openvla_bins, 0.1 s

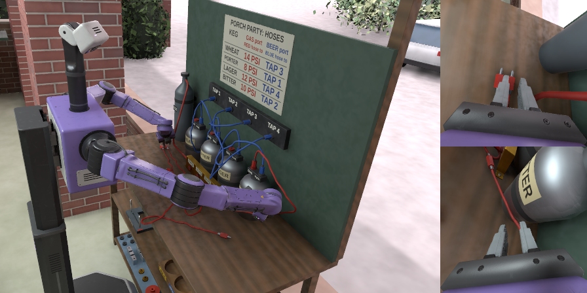R 157 270 1486, -10 36 93, 53 -77 35, 28. L -305 -22 2071, -9 43 90, 91 -34 25, 22. Base. Camera 984, 8 -89 -45

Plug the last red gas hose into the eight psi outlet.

128 128 128 128 128 128 76 126 131 129 128 128 128 68 128 128 128
